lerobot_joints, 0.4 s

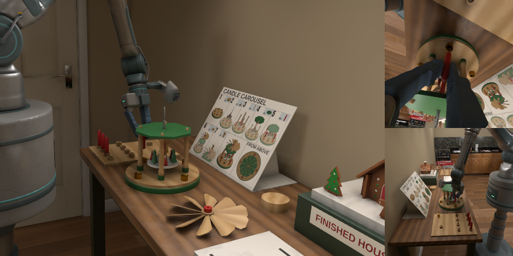R joints -9 46 115 -43 33 143, 499 -21 114, -4 -38 -93, 100 -9 0, 13. Torso joints 375. Base. Camera -234 -1080 481, 64 72 -25, 75 -66 5
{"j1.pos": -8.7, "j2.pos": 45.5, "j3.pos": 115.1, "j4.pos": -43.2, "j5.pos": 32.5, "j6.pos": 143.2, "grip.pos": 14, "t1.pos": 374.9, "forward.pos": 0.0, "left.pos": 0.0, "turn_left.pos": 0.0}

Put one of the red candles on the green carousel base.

{"j1.pos": -8.2, "j2.pos": 46.5, "j3.pos": 115.0, "j4.pos": -43.6, "j5.pos": 31.3, "j6.pos": 143.4, "grip.pos": 10, "t1.pos": 374.9, "forward.pos": 0.1, "left.pos": 0.0, "turn_left.pos": 0.0}
